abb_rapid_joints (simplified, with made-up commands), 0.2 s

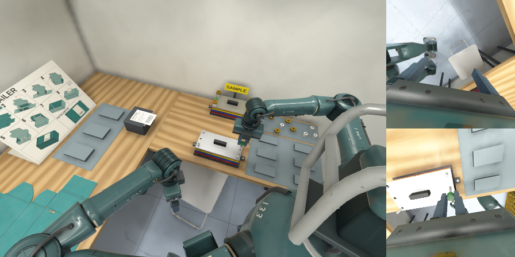R joints 96 40 -95 110 -86 88 -69, 419 -138 974, 0 0 -100, -65 -76 0, 17. L joints 119 62 -112 135 -78 83 -26, 320 221 998, 0 0 -100, 100 -10 0, 110. Torso joints 391. Base. Camera 66 263 1654, 58 -26 -77, -39 -92 2
T_ROB_R: MoveAbsJ [96.4,39.9,-94.7,110.4,-85.7,87.9,-69.2], v10, fine, tool0;
T_ROB_R: g_MoveTo 16.8;
T_ROB_L: MoveAbsJ [118.5,61.8,-112.1,134.6,-78.4,83.2,-26.1], v10, fine, tool0;
T_ROB_L: g_MoveTo 110.0;
Set_torso [390.7];
Set_base [0.0,0.0,0.0];

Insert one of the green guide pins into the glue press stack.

T_ROB_R: MoveAbsJ [95.8,39.9,-95.1,110.5,-86.4,87.4,-69.1], v30, fine, tool0;
T_ROB_R: g_MoveTo 12.7;
Set_base [0.0,0.1,0.0];
